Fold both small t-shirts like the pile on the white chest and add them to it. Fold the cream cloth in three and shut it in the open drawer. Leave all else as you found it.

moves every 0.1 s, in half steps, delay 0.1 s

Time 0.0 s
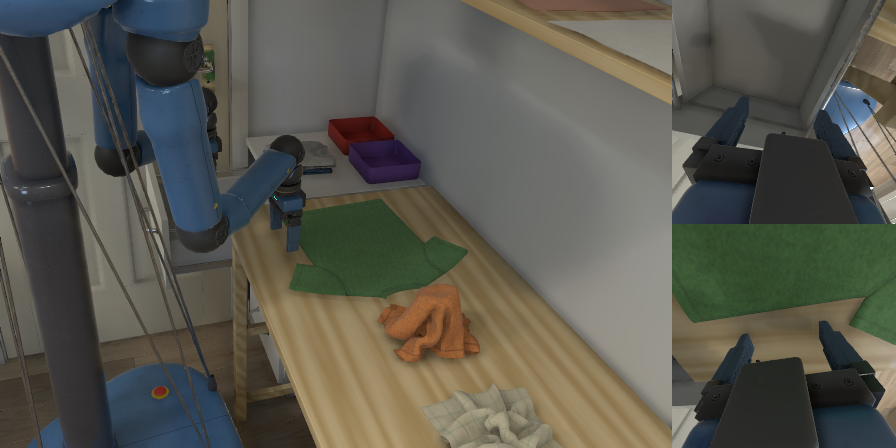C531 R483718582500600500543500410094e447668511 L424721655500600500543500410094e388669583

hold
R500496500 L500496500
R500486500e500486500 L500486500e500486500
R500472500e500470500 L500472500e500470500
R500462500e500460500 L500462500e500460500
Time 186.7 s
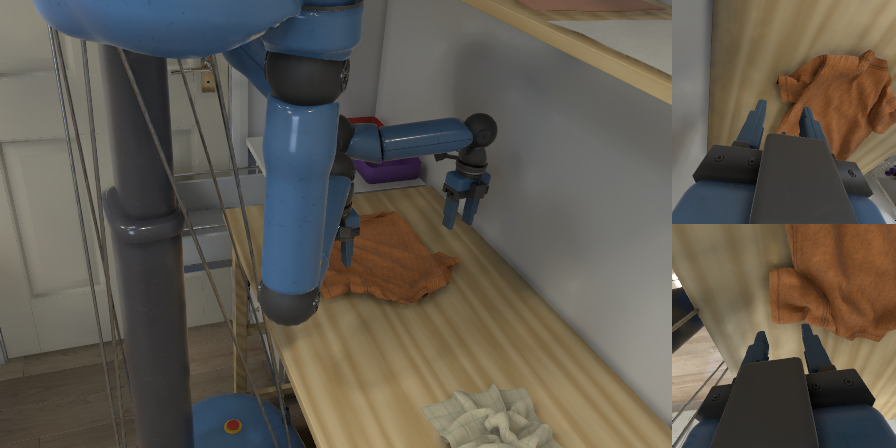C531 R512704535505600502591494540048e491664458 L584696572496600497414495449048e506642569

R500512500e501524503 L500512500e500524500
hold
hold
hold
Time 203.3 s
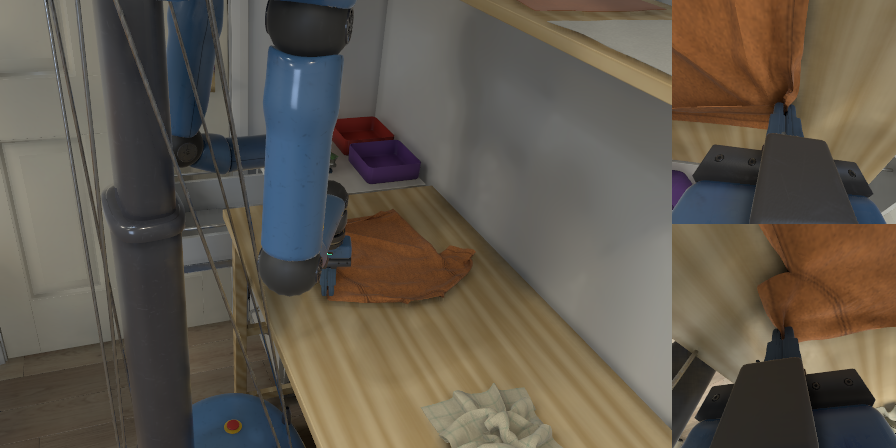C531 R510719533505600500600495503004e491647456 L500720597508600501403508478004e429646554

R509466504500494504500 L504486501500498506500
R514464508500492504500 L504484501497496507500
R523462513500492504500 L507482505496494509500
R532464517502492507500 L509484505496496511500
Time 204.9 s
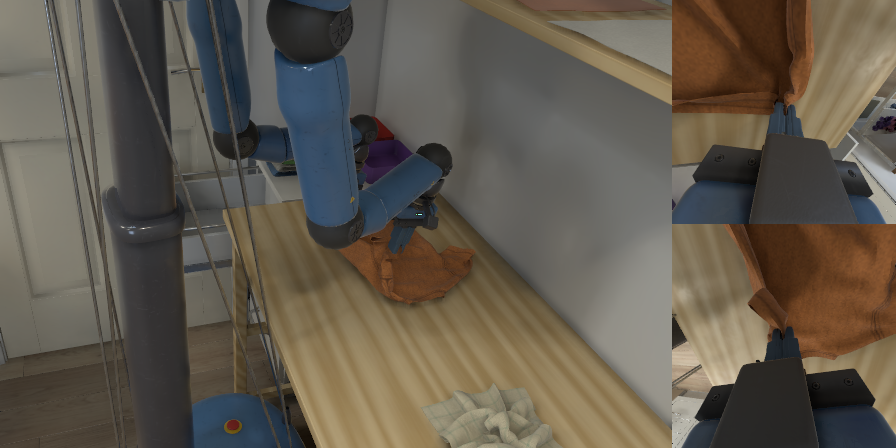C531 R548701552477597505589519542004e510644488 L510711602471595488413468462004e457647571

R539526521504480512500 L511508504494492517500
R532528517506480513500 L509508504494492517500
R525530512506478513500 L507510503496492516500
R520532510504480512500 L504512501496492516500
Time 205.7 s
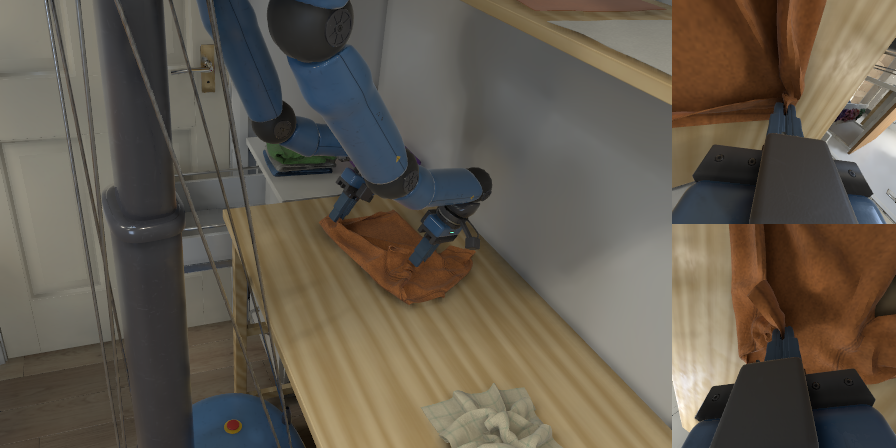C531 R560715558457590501566531569004e533628507 L513716603450583476430445455004e476641581

hold
hold
hold
hold
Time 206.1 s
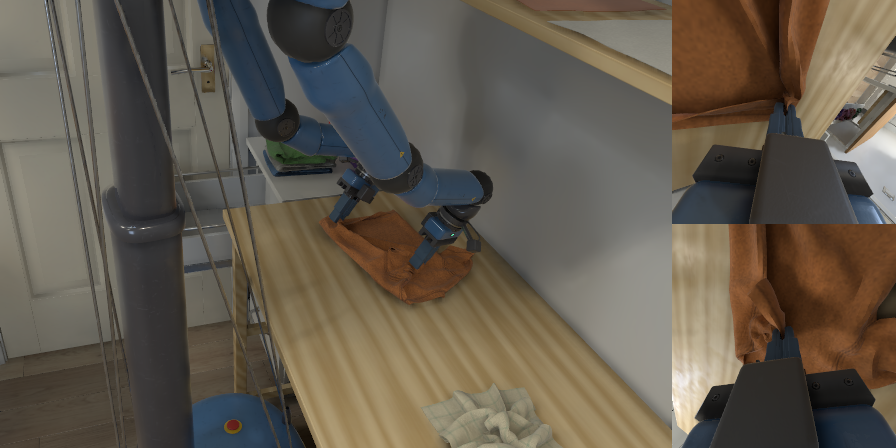C531 R560715558457590500565531569004e534628507 L514716603449583476430444455004e477640582

hold
R498500499500500500511 L498500499500500500511
R496498499500500500522 L496498499500500500522
R497498497 L496496499
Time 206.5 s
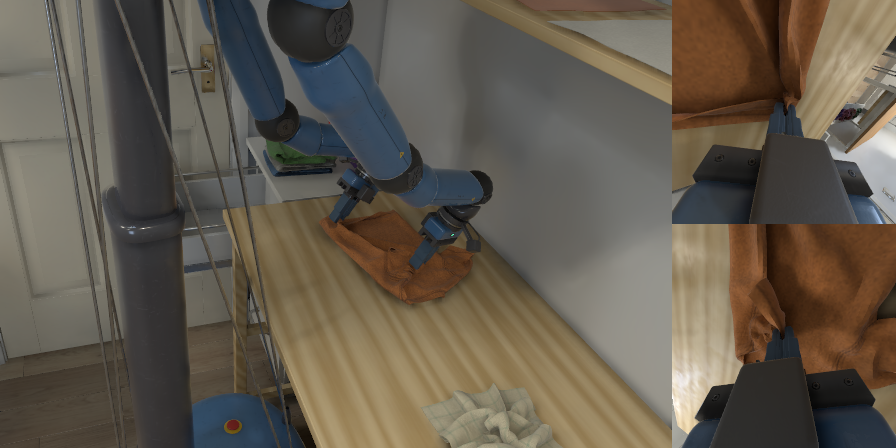C531 R560715558457590500565531569004e534628507 L514716603449583476430444455004e477641581

R497496497 L496496499
R497498497 L497496497
R497498497
hold
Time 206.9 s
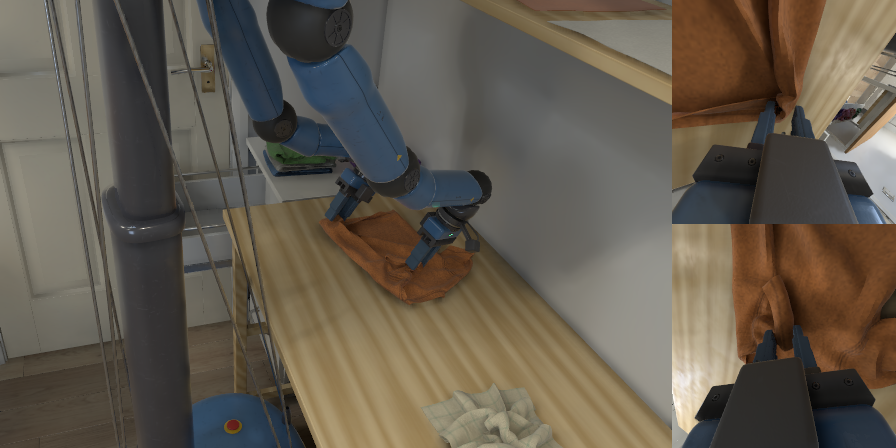C531 R560715557457590500565531569026e533629506 L513715602449583476430444455026e476641581

R500498500 L500498500
R507490503501500496500 L511492506502500494500
R516480508504502491505 L522486510504500489505
R524470511505504487500 L529478513508500484500
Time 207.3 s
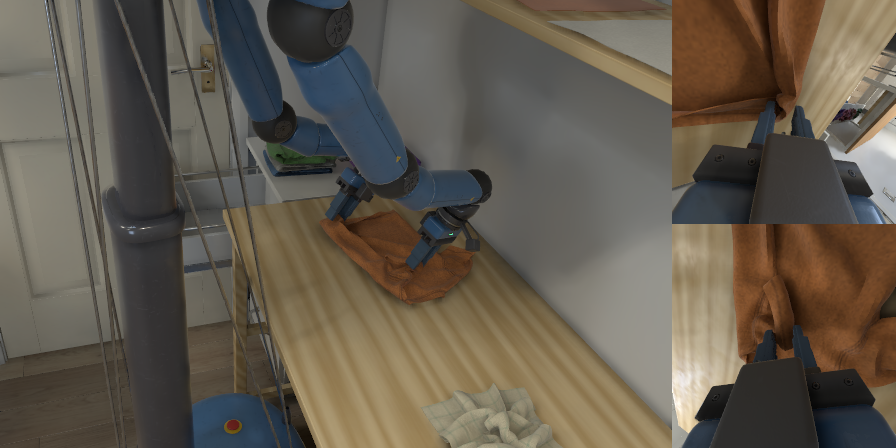C531 R560714557458591501565530570026e532630505 L514715603451584476429446455026e475641581

R527462513505504482509 L532472517510500478509
R525462512504504478500 L532470517512502475500
R524462511503506475503 L530470516513504473511
R522460509500506477500 L529470513513504473500
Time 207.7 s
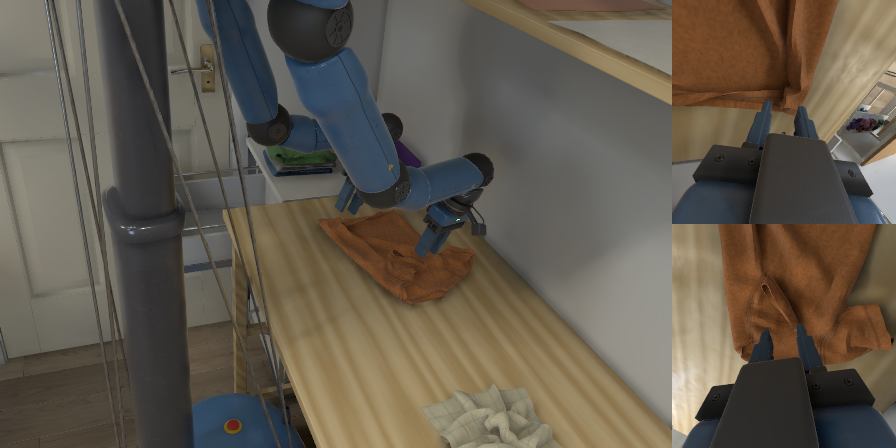C531 R566706560471595505571518568035e528634502 L521709606465592483422461452035e472643579

R522460509500506477500 L529468513513502473503
R525460514501504479500 L531466514511502476500
R527462514502502484504 L533464515507504481500
R532462518501498485500 L536464513504504489500
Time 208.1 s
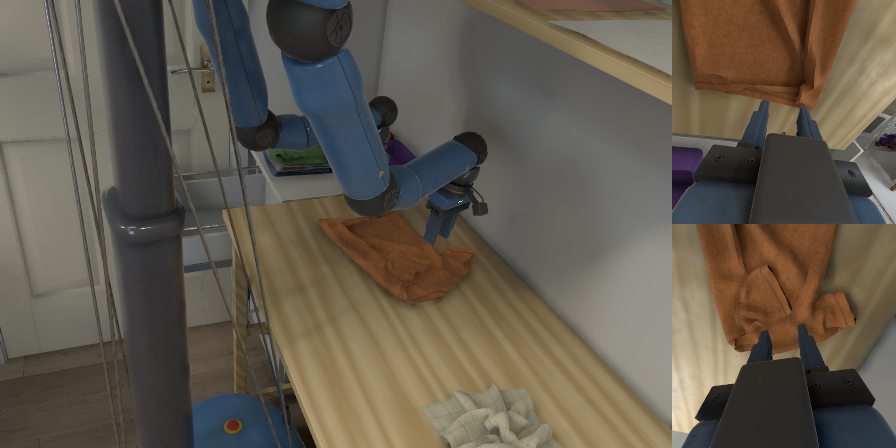C531 R571697562488599507576505565038e523636500 L528702610484598492415482451041e467644576

R531462520500496489500 L537462514502502494503
R532462523501496492500 L539460515501504496500
R534462524501496492503 L539460515501504496500
R532462523501494492500 L537460514501504496500
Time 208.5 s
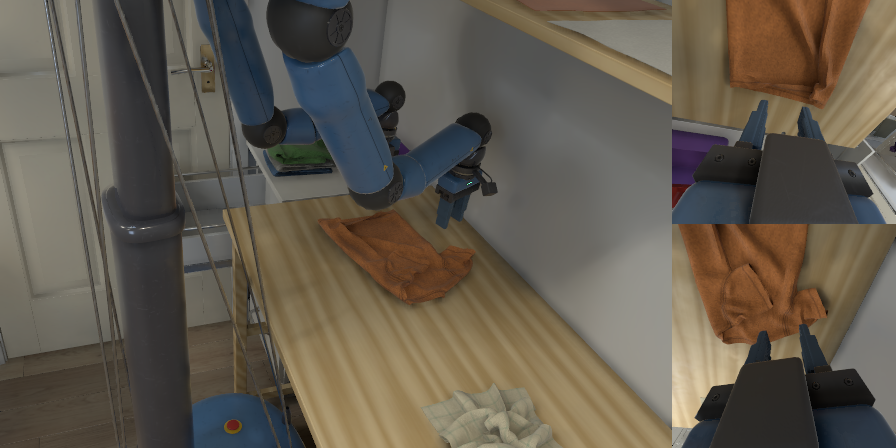C531 R578689567497600508575497567042e526634503 L536693613490599495412489453044e471643578

R530462522502494490500 L537460514501504496503
R530460522502496490500 L539460515501504496500
R530462522501496492503 L537460514501502496500
R525470518500496494500 L528468511501502496500
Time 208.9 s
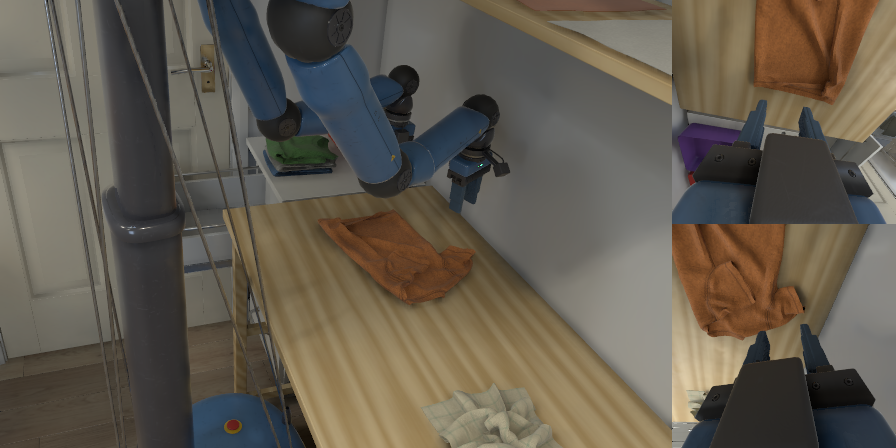C531 R585680572504600508572492569045e530630508 L545684616493600496411492456047e479640582

R517480511501498496500 L519480507501502496500
R507490505 L509490504
R502496501501500498500
hold
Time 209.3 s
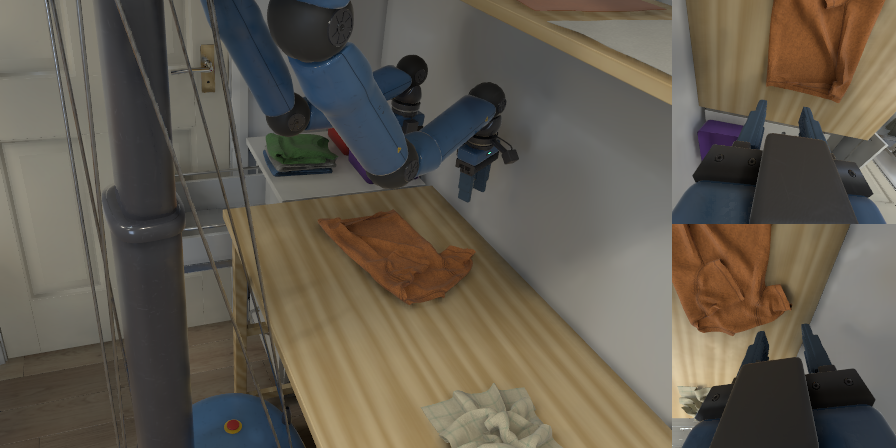C531 R589676575507599509570489571048e532627511 L549679618495600497410495457047e483638584

hold
hold
R500508500e500508500 L500508500e500508500
R500522500e500522500 L500520500e502522501
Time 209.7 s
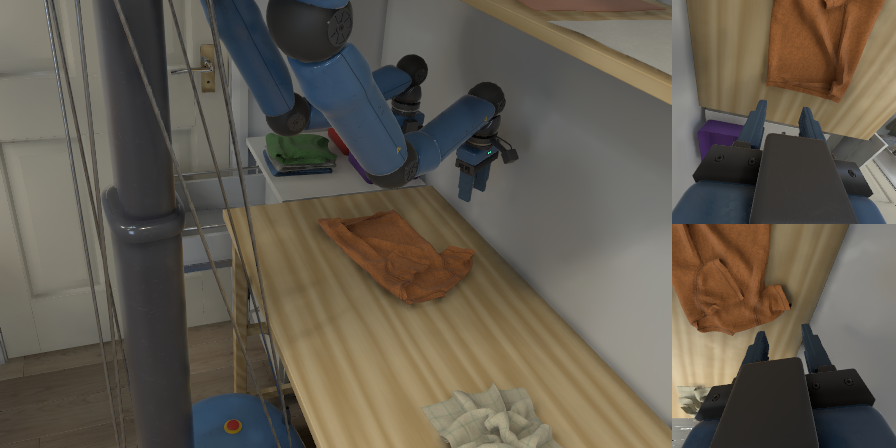C531 R589675575507599509570488571048e532627511 L549679618495600497410495457047e483638584

R500534500e500536500 L500534500e500536500
R500544500e500542500 L500544500e500542500
R500550500e498542499 L500550500e498542499
R500548500e498540499 L500548500e498540499
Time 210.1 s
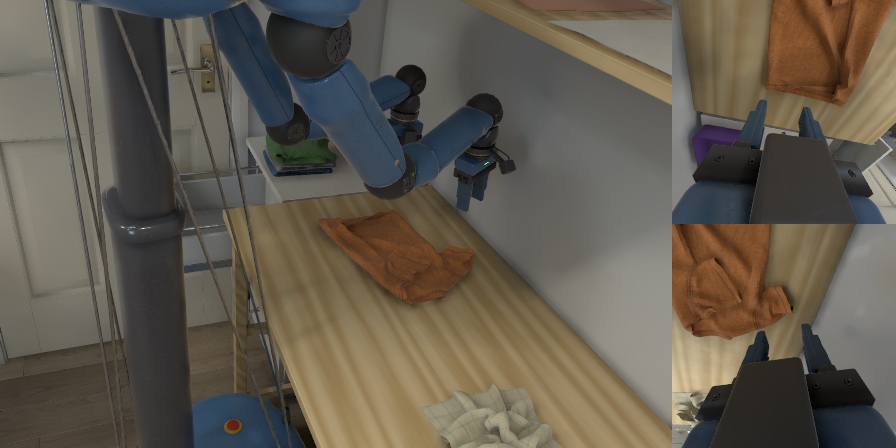C531 R589683575507599509570488571048e532634511 L549687618495600497410495457047e483645584

R498542499e500540500 L500542500e500540500
R499536497e500540500 L498536499e500540500
R499538497e500540500 L498538499e500540500
R500538500e500540500 L500538500e500540500
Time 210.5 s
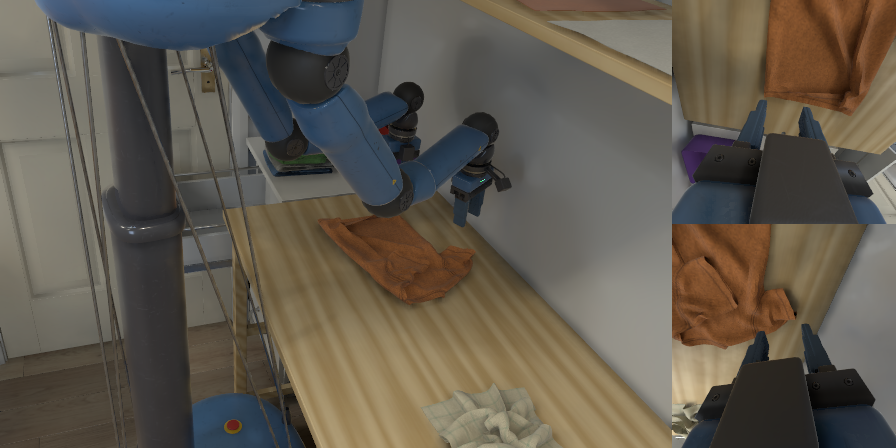C531 R589693575507599509570489571048e532643510 L549697618495600497410495457047e482654584

R500538500e500540500 L500538500e502540501
R500536500e500540500 L500538500e500540500
R500530500e502538501 L500530500e502538501
R500518500e501530503 L498518499e502530501
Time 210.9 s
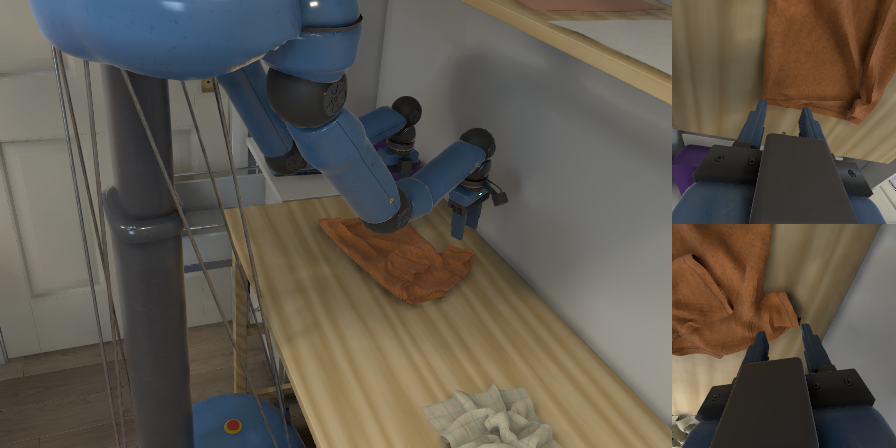C531 R589702575507599509570488571048e532652510 L549706618495600497410495457047e482663584

hold
L500498500
hold
hold
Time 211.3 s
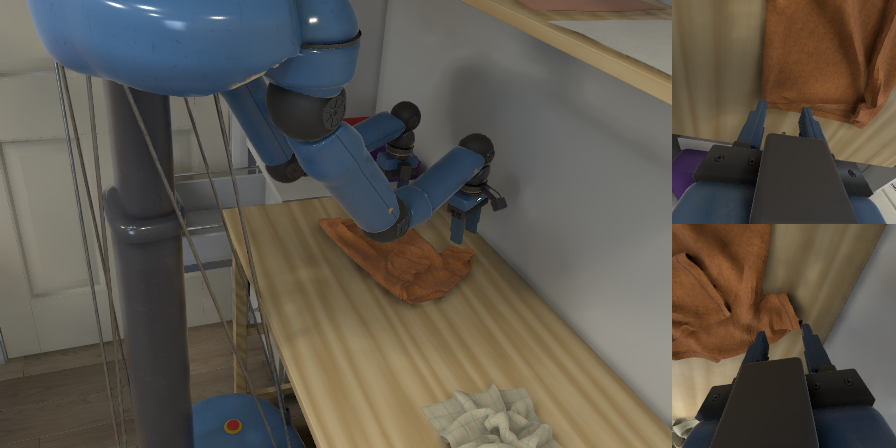C531 R590704575507599509570488571048e532656511 L549708618495600497410495457047e483667584

hold
R501506503497496501500 L504504501
R505512504494490504500 L507508505
R511518506492486505500 L512512507
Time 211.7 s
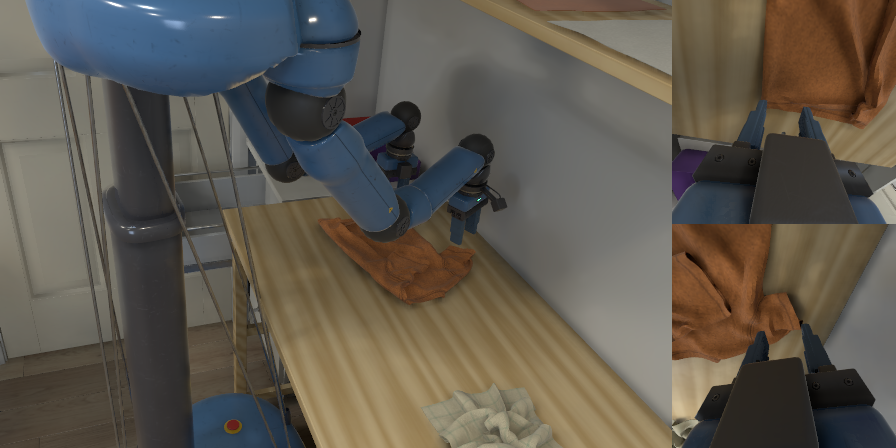C531 R590705575507599508569489572048e532655511 L550708618495600497410495457047e483666584

R512524509489482507500 L514514509
R512526509489482507500 L515516510
R512526509489482507500 L515518510
R510530508491484507500 L512522507
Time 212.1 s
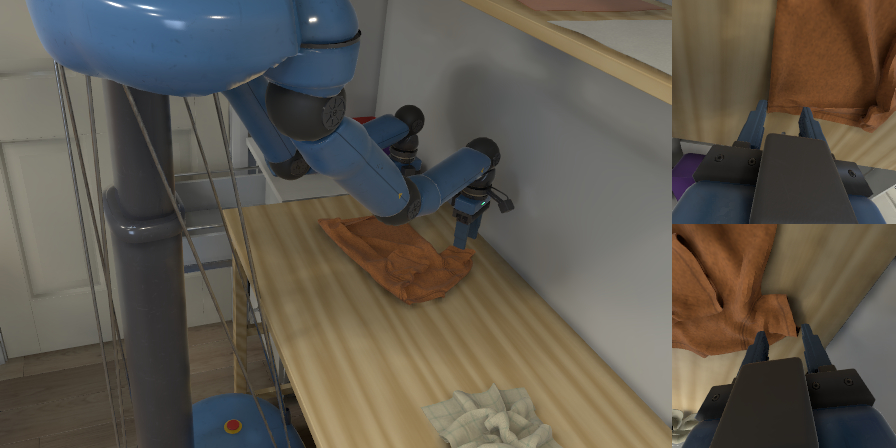C531 R592710576501600501560498580048e538648517 L553711620495600497410495457047e485665585

R507534505493488506500 L509528505
R504534501 L506530502
R500528500498498499500 L502528501
R500522500 L500522500
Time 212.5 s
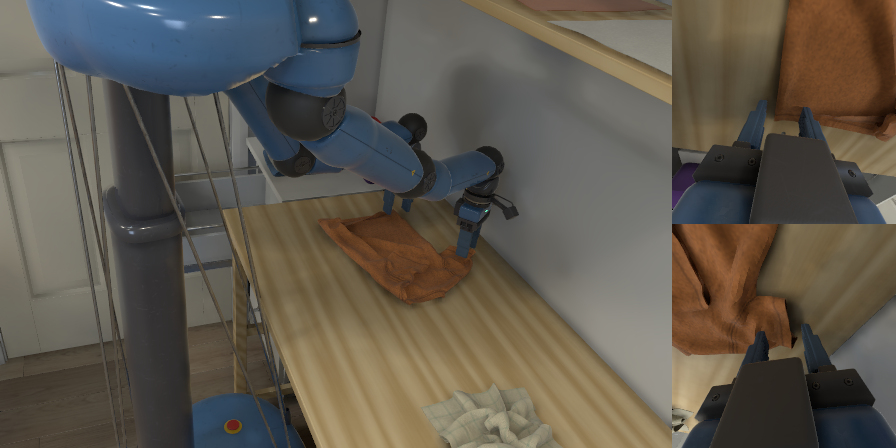C531 R594717578497600496552505585048e544638523 L555717621495600497410494457047e487664586

R500514500 L498514499
R500512500 L498510499
R500510500500500500494 L500510500500500500494
R499506497 L498508499
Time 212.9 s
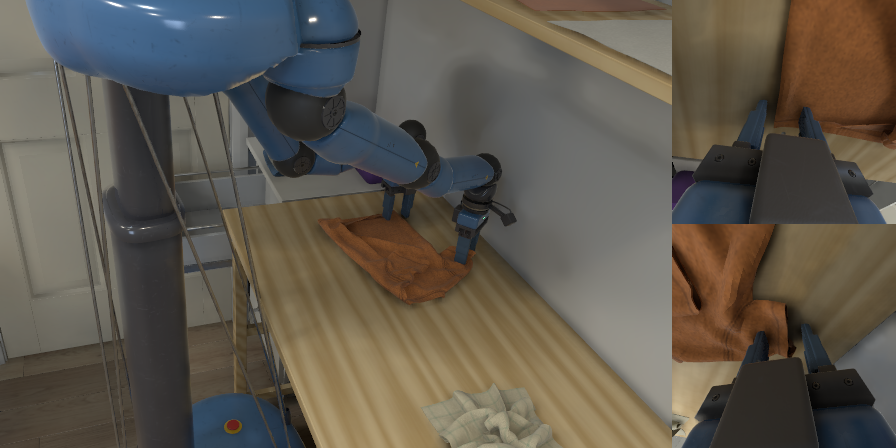C531 R594721578497600495552506585048e545633525 L555721621495600497410495457047e487664586

R496504494500500500488 L494506498500502500489
R497504492 L493506495
R497506492500500500491 L491504495499500502490
R495506492 L491504495
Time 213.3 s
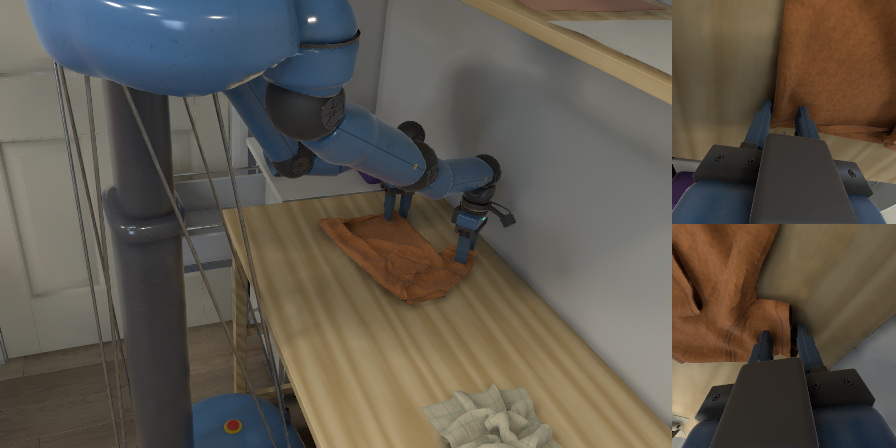C531 R593721577498600495552505585036e544636524 L554722621496600498410495457036e486664586

R496506494500500500496 L493506497500500500493
R497506492 L494504498
R497506492500500500493 L494506498500500500495
R495506492 L493506497
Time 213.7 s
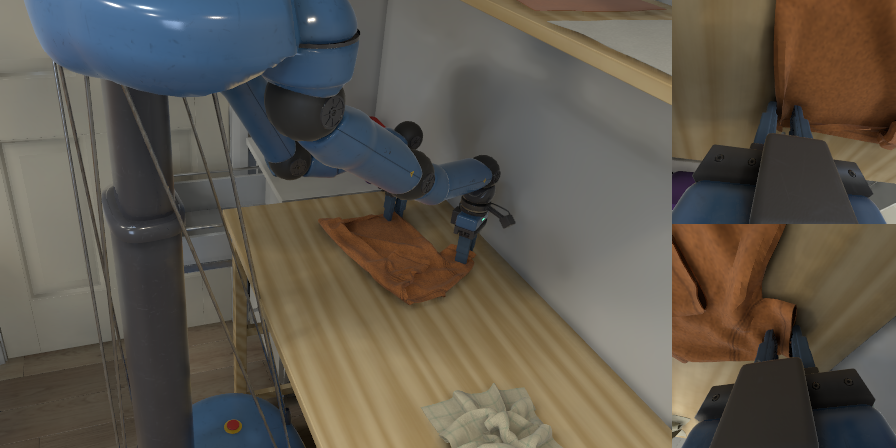C531 R593721576498600495552505585023e543639522 L553721620496600498410495457022e485665585

R494506493500500500494 L493506497499498502493
R495506492 L493506497
R496506494499500502494 L493506497500500500495
R495506492499500502494 L491506495500500500495
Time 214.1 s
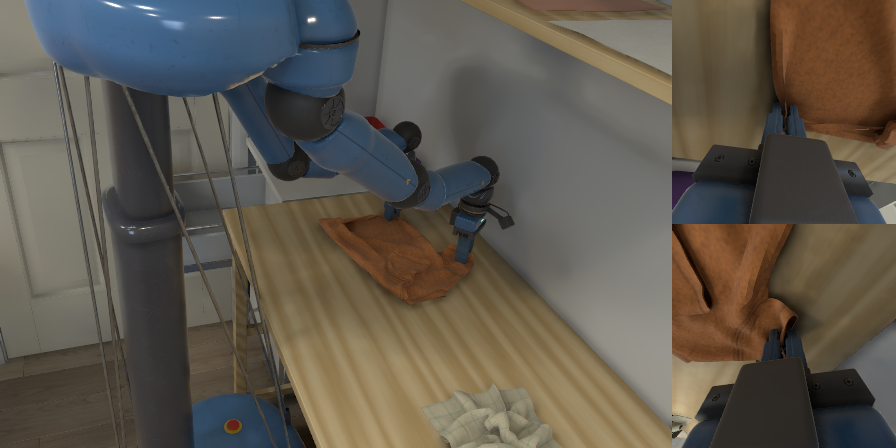C531 R592721574498600496552505585011e541643520 L552721620495600498410495457010e484666584

R495506492 L491506495
hold
hold
R497506497500500500490
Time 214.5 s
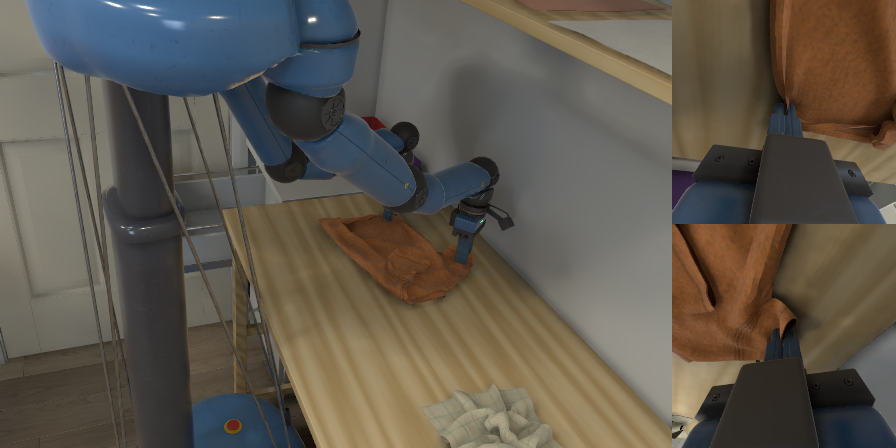C531 R591721574497600496552505586006e540645519 L551721619496600498410495457003e482667584

hold
hold
hold
hold
R497496497503508497500 L496500499501500496500
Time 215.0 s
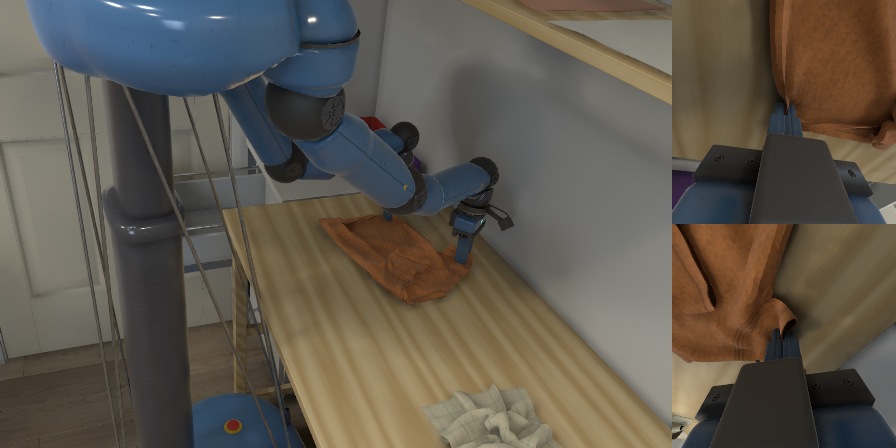C531 R591721573498600496552505586005e540645518 L551721619496600498410495457003e482667584

R495484496509514493500 L496494499504500489500
R491474495512514492500 L496488499508500486500
R486468492512516492500 L494484498508500486500
R481468493512518490500 L495482496508500486500
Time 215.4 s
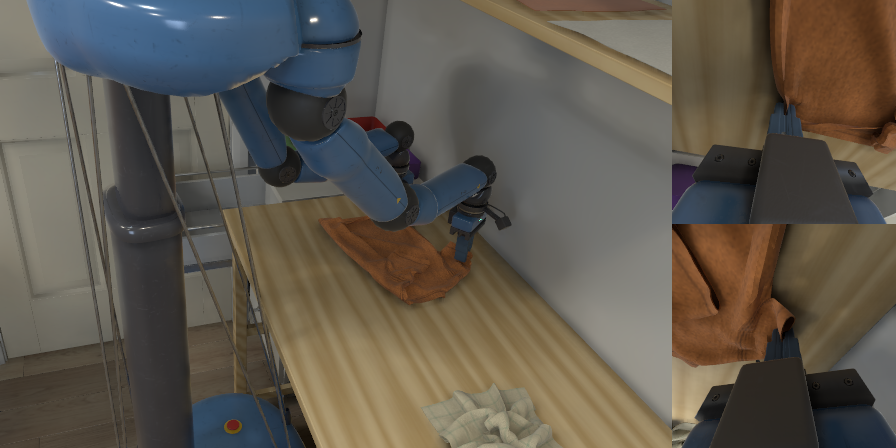C531 R590718573502600502558498581005e535653513 L550720619502600501410503457003e478669581

R478468491512518490500 L493482495508500484500
R473470487512518490500 L491482496508500484500
R470472484513520488500 L491484496508500484500
R464474482513520488500 L489484494509500482500
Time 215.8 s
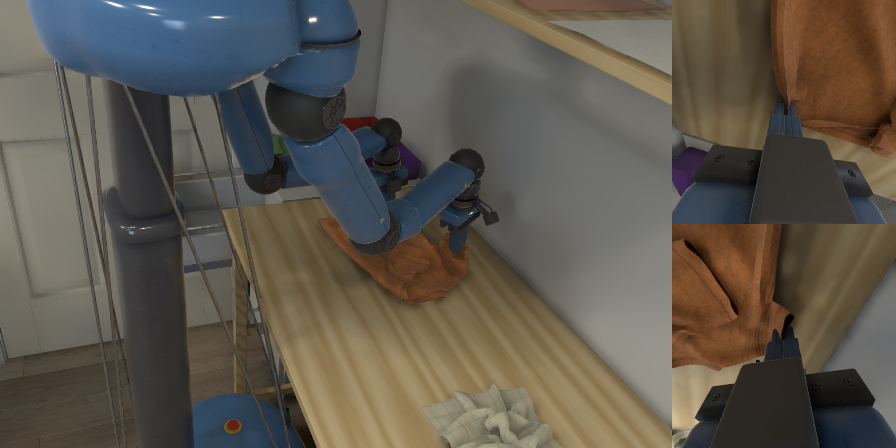C531 R585711571511599511568485571005e526662505 L548716618514599507411516457003e470672578

R460476481513520488500 L488486493509500482500
R459478478515520489500 L488488493509500482500
R457484477515520489500 L488490493509500482500
R455490479515520489500 L488492493509500482500
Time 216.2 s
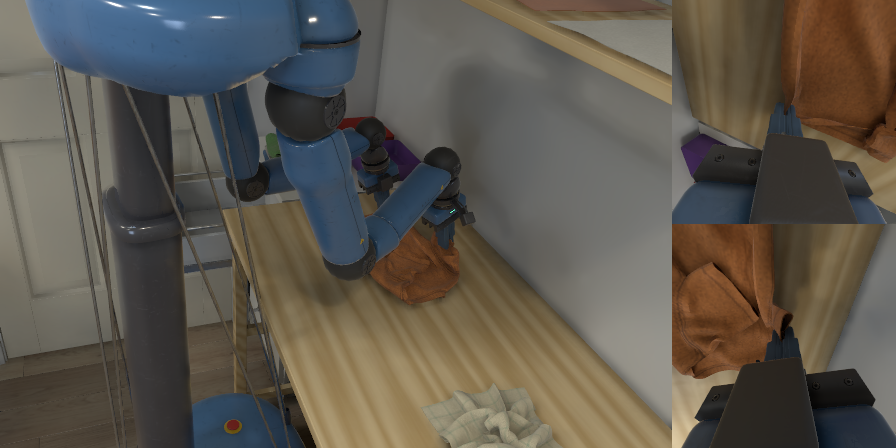C531 R577705566523596519576470557005e515669495 L546713617528595514414531459003e461675573

R457494479516520487500 L488494493509500482500
R458500480513520488500 L488498493509500482500
R460506481513520488500 L487500495509500482500
R463510484515518489500 L489504496507500481500
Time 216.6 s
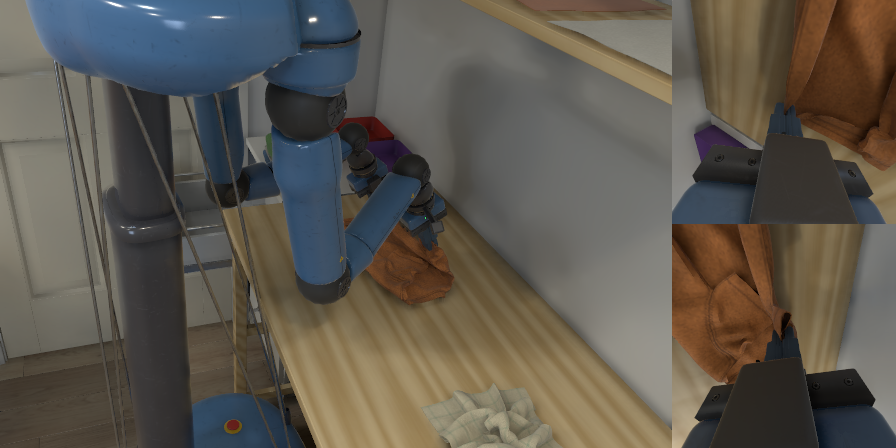C531 R567704562535590525581457541004e504674484 L543712615540589520420545461003e450676567

R467514485515518489500 L491506495507500481500
R473518486515520489500 L493508495508500484500
R478520490513518488500 L493510495508500484500
R482524491512516490500 L494510498508500484500
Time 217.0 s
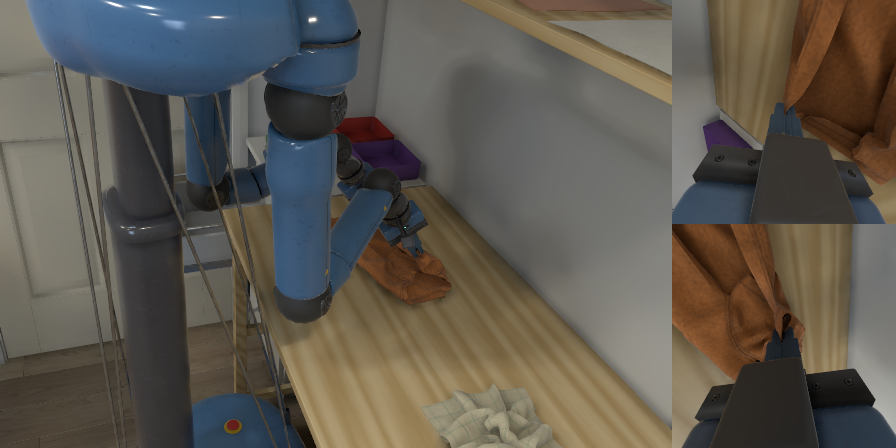C531 R560707558547583528581446523004e496676473 L541713614552582525426558464003e441676562

R488526493512516490500 L496512499508500486500
R493524497512516492500 L496512499508500486500
R494522498509514493500 L498510499507500488500
R496514499507508494500 L498508499503500493500
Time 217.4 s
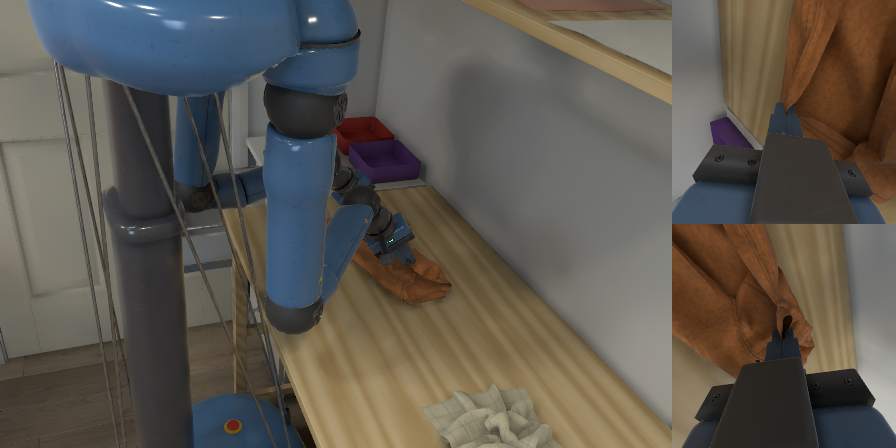C531 R557712557557577529578438507004e493676466 L540716614561573530434568468003e434675558

hold
R500500500 L500500500
hold
hold
R491502495 L498500499
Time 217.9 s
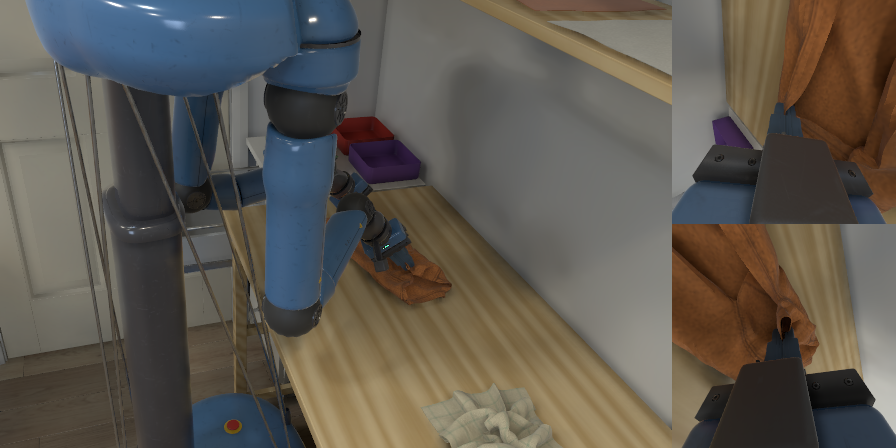C531 R556714557560574529577436503004e492676465 L540717614563571531436570469003e432675558

R486504492500500500511 L496502499500500500512
R489502494 L498500499
R499498497500500500522 L500498500500500500523
L504496501
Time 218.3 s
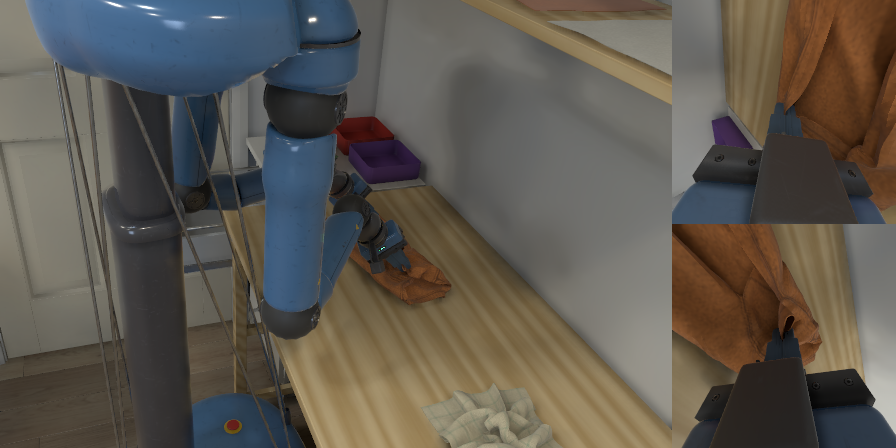C531 R554714555560574529577436503004e492676463 L540717614563571531436570469003e432675557

R504496501 L504496501
R504496500 L504496501
hold
R502498501
